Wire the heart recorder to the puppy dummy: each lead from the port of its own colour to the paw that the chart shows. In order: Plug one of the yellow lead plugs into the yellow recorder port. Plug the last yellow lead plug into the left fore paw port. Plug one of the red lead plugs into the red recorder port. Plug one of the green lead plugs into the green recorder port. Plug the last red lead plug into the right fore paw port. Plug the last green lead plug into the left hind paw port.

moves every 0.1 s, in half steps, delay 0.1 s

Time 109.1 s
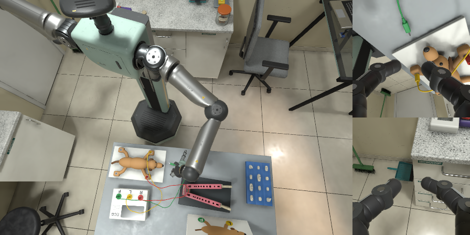C570 R317752525493552585600498510023t500479645i523603629m500519647r477602629e285649461 L490782271465591523437495422023t500521645i523402633m500480646r477398629e530687318

L510578505517484509500i500496496
L502556504510490505500i500497497
L500530504
L500508504500498500500
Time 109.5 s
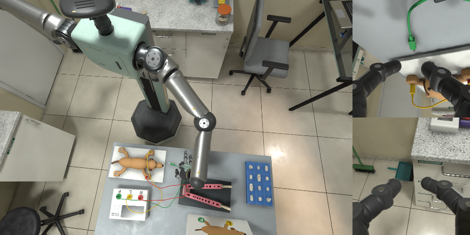C570 R317752525493552585600498510023t500479645i523603629m500519647r477602629e285649461 L491797272456585529446501416023t500521645i523398630m500480646r477398629e521695313

hold
L502498502500500500500
hold
L500500500
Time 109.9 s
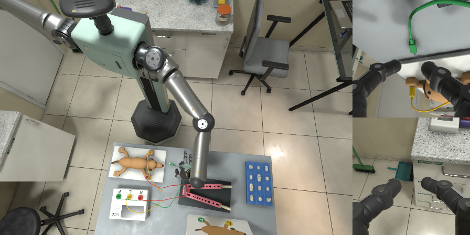C570 R317752525493552585600498510023t500479645i523603629m500519647r477602629e285649461 L492797272456585529446501416023t500521645i523398629m500480646r477398629e521695313

hold
L500500502
L492512505500502500500
L483528511500504500500
